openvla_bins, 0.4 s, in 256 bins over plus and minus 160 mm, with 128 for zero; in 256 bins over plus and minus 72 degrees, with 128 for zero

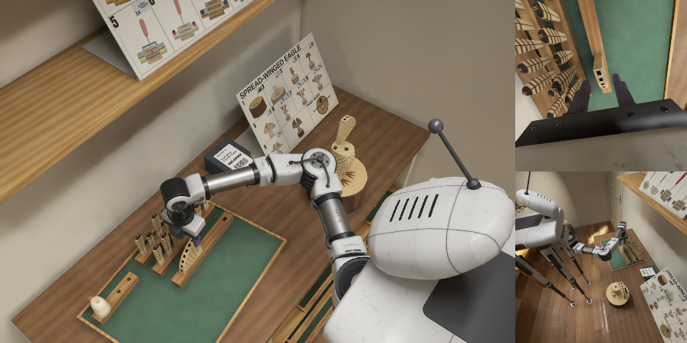R -189 186 1411, 5 58 81, 85 40 -34, 40. Base. Camera 2209, -1 -63 -78

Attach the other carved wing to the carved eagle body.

128 131 131 128 128 128 93 128 128 128
